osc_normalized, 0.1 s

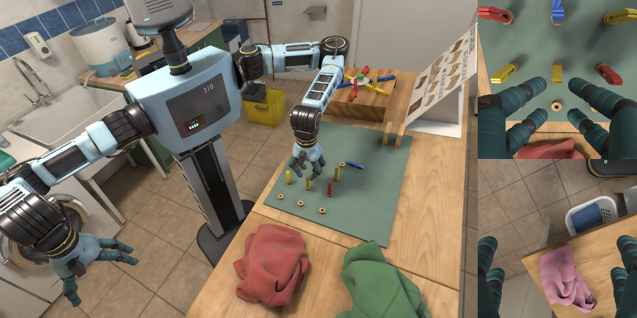R 361 -442 257, 0 0 -100, 0 100 0, 112, tips 19 -66 131, 19 66 131, -19 66 131, -19 -66 131. L 377 182 111, -1 1 -100, 92 39 0, 20, tips 18 18 131, 19 -18 131, -19 -18 131, -19 19 131. Base. Camera 802 -257 776, -66 32 -68, 58 79 -19

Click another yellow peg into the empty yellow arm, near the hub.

[0.000, 0.000, 0.000, 0.000, 0.000, 0.000, -1.00, 0.000, 0.000, 0.000, 0.000, 0.000, 0.000, 0.000, 0.000, 0.000, 0.000, 0.000, 0.000, -0.004, -0.005, -0.010, 0.000, 0.000, 0.000, 0.65, 0.000, 0.000, 0.000, 0.000, 0.000, 0.000, 0.000, 0.000, 0.000, 0.000, 0.000, 0.000, 0.000, 0.000, 0.000]
